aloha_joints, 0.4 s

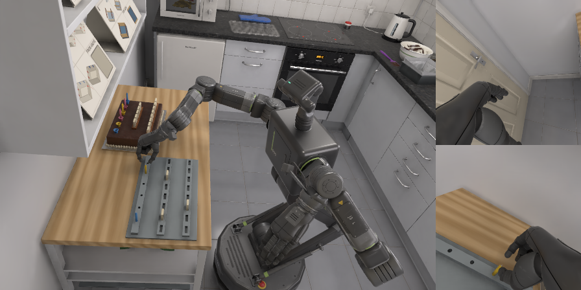R joints 103 35 -89 94 -125 73 -97, 630 -118 97, 15 17 -97, 96 -25 11, 9, tips 15 30 124, 15 65 125, 6 44 74, -10 40 66, -21 39 60. L joints 131 87 -72 120 86 -112 51, 343 432 258, 0 -1 -100, -91 -42 0, 96, tips 15 12 123, 21 -106 124, 4 -106 125, -13 -107 122, -28 -104 102. Torso joints 207. Base. Camera 726 831 999, -30 -71 -64, -95 28 12
[2.280, 1.512, -1.262, 2.087, 1.493, -1.956, 0.884, 1.00, 0.015, 0.012, 0.123, 0.021, -0.106, 0.124, 0.004, -0.106, 0.125, -0.013, -0.107, 0.122, -0.028, -0.104, 0.102, 1.799, 0.603, -1.548, 1.644, -2.179, 1.277, -1.701, 0.10, 0.015, 0.030, 0.124, 0.015, 0.065, 0.125, 0.006, 0.044, 0.074, -0.010, 0.040, 0.066, -0.021, 0.039, 0.060, 0.207, 0.000, 0.000, 0.000]

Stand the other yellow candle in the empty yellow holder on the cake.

[2.280, 1.512, -1.262, 2.086, 1.492, -1.955, 0.883, 1.00, 0.015, 0.012, 0.123, 0.021, -0.106, 0.124, 0.004, -0.106, 0.125, -0.013, -0.107, 0.122, -0.028, -0.104, 0.102, 1.768, 0.604, -1.558, 1.645, -2.202, 1.253, -1.684, 0.08, 0.015, 0.032, 0.124, 0.015, 0.062, 0.125, 0.006, 0.044, 0.074, -0.010, 0.040, 0.065, -0.021, 0.039, 0.059, 0.207, 0.000, 0.000, 0.000]
